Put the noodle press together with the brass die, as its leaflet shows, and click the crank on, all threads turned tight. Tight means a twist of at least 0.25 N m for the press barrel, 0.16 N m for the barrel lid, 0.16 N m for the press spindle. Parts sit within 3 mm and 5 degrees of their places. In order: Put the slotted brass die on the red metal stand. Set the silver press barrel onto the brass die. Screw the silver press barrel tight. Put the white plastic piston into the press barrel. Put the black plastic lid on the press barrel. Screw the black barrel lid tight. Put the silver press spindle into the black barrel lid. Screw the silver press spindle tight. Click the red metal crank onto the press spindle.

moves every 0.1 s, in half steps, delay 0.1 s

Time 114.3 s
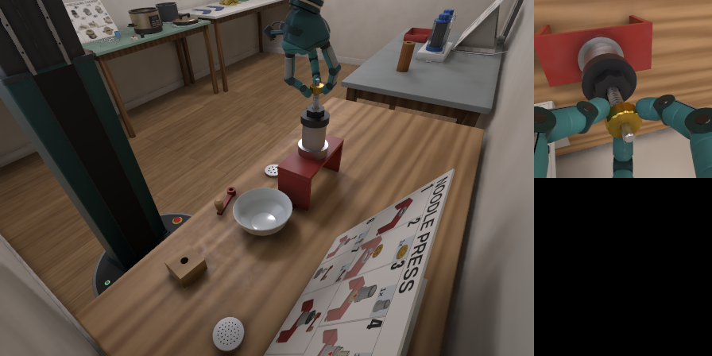C540 R527563401528596507593472524027t500478652i519511652m481511652e463491410

R501500504502612499500
R502500503502612499500
R502500503500614500500
R504500502500612500500
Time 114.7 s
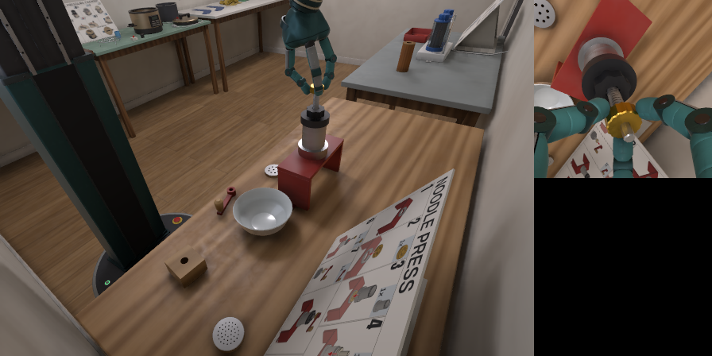C540 R527563402521596481573471437027t500478652i519511652m481511652e463491410

R504500502500612500500
R506500501500612500500
R504500499499614498500
R504500499499614498500
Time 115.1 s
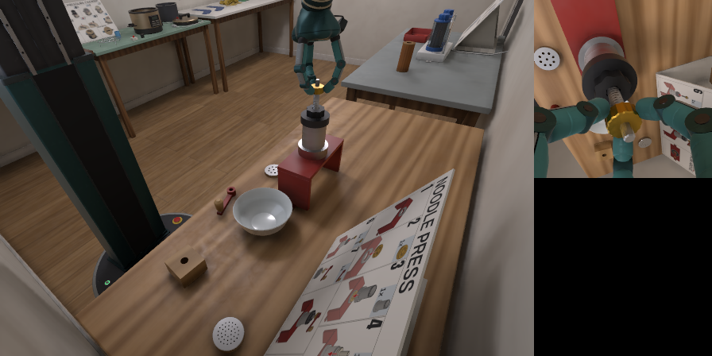C540 R527563402502596471511471405027t500478652i519511652m481511652e463490410

R503500498500612500500
R503500498500612500500
R502500496499612498500
R502500496499612498500
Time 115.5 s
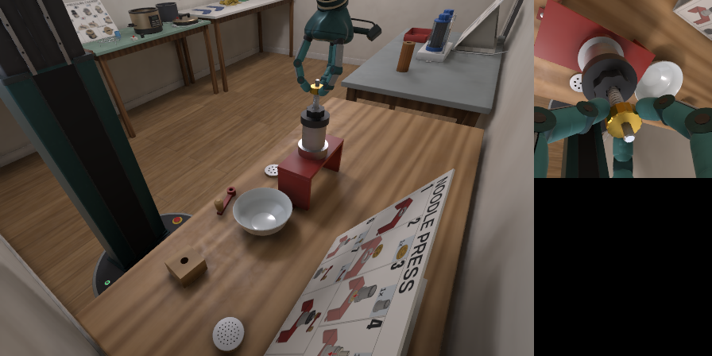C540 R527563402478596481428471437027t500478652i519511652m481511652e463491410

R501500494500612500500
R499500496500602500500
R501500497500562500500
Rt500512495i485489492m514491493
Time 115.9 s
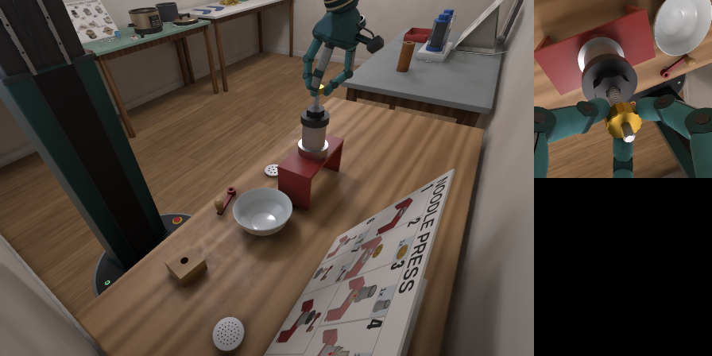C540 R527564401472596500404472496027t500478652i519511652m481511652e462492410

Rt500510496i487491494m512493494
Ri487491494
Rt500507497i491494496m509495496
R498500501498498501500t500502499i497498499m503498499
R498500501498496501500t500499500i500500499m499500500
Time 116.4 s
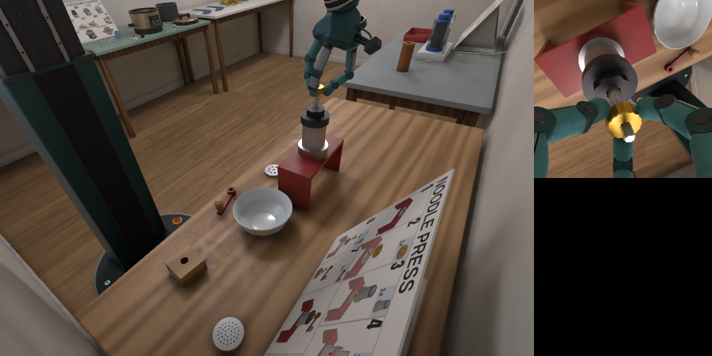C540 R527563401472596500404472497027t500478652i519511653m481511652e462492410

R498500501500492500500t500499500i501500500
R500500500500482500500t500498500i501501500m499501500
R498500501500462500500t500498500i502501500m498501500
R499500503500440500500t500495500i505503500m495503500
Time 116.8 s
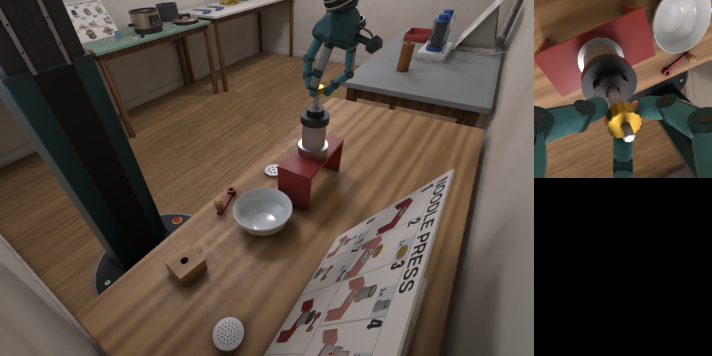C540 R527563401472596496405471486032t500475652i521512653m479512652e462492410

R498500504501414502500t500496500
R498498504501394502500
R497500502502388499500
R497500502502386499500
